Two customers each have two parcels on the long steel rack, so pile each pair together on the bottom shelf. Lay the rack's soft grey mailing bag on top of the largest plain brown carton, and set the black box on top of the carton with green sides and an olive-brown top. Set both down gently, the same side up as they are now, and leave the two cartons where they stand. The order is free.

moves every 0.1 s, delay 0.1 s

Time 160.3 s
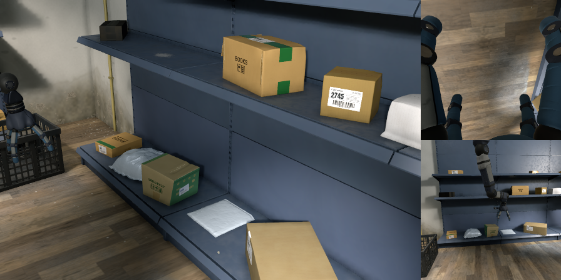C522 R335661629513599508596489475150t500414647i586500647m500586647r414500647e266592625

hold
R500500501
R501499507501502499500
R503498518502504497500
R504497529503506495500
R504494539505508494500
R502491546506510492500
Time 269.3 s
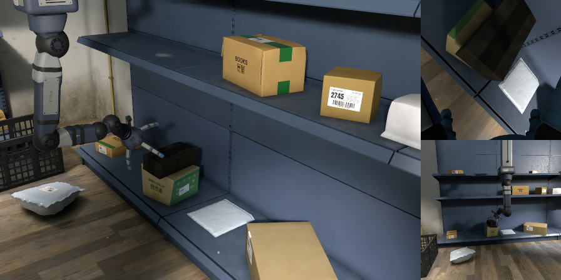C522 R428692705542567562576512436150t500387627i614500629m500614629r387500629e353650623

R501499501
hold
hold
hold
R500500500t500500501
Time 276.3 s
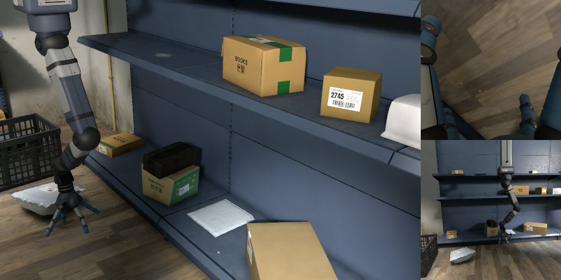C522 R364748636513598488428518567150t500414647i615500629m500586647r387500631e394643608

B500528500
B501534500
B501540500
B500545500
B500550500
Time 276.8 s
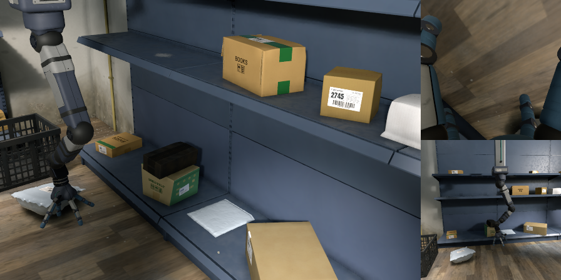C522 R354748651513598488428518567150t500414647i615500629m500586647r387500631e385643622

B501554500
B501558500
B501562500
B500565500
B500568500
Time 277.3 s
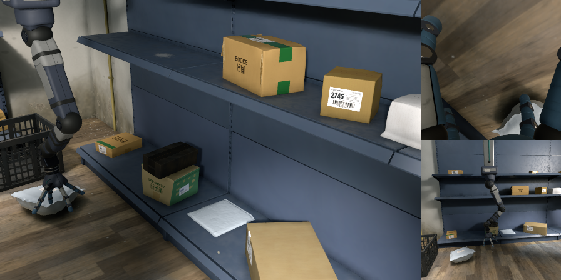C522 R336748678513598488428518567150t500414647i615500629m500586647r387500631e368643648

B501569500
B501571500
B501572500
B501572500
B500571500
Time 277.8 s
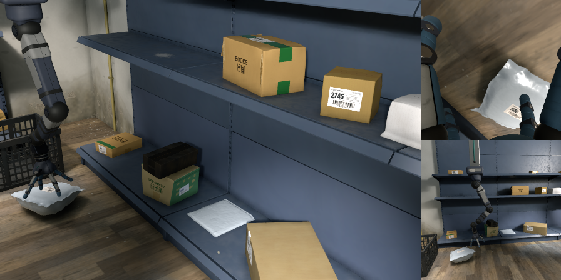C522 R314748710513598488428518567150t500414647i615500629m500586647r387500631e346643680

B500570500
B501569500
B501567500
B501565500
B500561500
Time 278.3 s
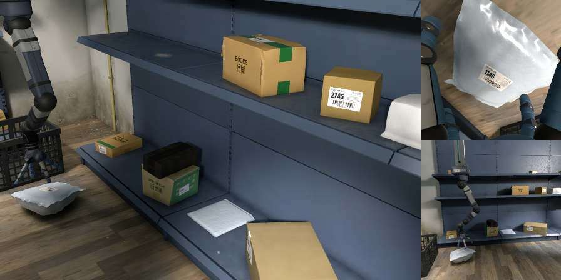C522 R293748742513598488428518567150t500414647i615500629m500586647r387500631e324643712

B500558500
B501554500
B501549500
B500544501
B500538501
